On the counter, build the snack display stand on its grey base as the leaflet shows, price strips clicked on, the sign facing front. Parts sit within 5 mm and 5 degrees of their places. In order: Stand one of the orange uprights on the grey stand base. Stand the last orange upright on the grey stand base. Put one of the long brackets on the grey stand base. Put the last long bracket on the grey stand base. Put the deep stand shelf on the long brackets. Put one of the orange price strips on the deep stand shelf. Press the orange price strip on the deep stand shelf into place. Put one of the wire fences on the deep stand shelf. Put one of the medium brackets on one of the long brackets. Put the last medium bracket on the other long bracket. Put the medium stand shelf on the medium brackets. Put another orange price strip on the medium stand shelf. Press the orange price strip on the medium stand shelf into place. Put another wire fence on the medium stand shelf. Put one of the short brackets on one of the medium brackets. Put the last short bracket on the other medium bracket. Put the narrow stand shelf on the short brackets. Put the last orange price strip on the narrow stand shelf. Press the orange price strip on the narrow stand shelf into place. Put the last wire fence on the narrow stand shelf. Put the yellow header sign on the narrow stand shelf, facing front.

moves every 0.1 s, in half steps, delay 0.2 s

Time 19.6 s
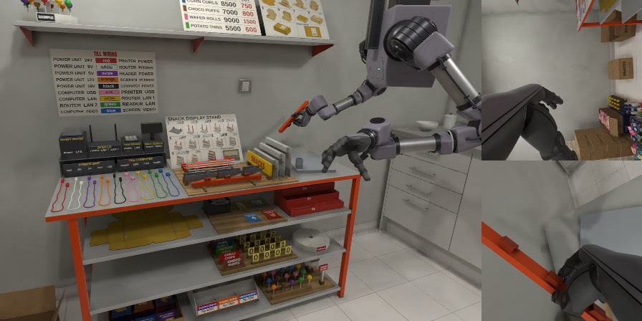C517 R581574715424511565537588529013t515530624i521559625m505558625r488543556l472540551e680521676 L574569454483551416598521493096t515512623i526395624m505394625r484394622l460398603e684540476

R503498508531478494500
R503498508531478494500
R503500506531478494500
R501500507531478494500
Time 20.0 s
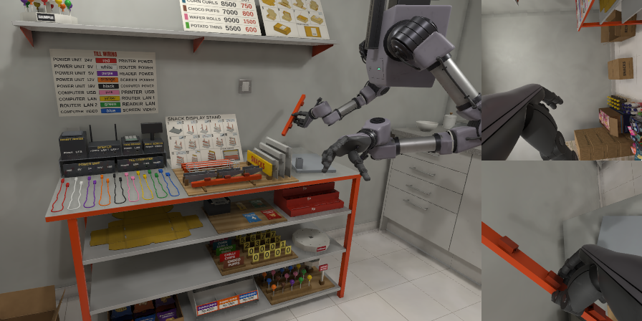C517 R581572717415499553533578554013t515530624i521559625m505558625r488543556l472540551e683521674 L574569454483551416598521493096t515512623i526395624m505394625r484394622l460398603e684540476

R500502506533480493500
R499502507533480493500
R497502506533480493500
R496502507534480492500
